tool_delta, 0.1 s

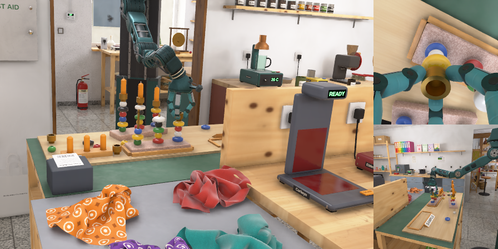R -7 374 1561, 0 100 0, -93 0 -36, 28, tips 0 -22 152, 20 11 152, -19 11 153. Base. Camera 525, 2 26 97, 100 -6 0

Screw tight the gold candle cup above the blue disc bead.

R500500500500500535484t500525486i469482479m531482478 B500500500
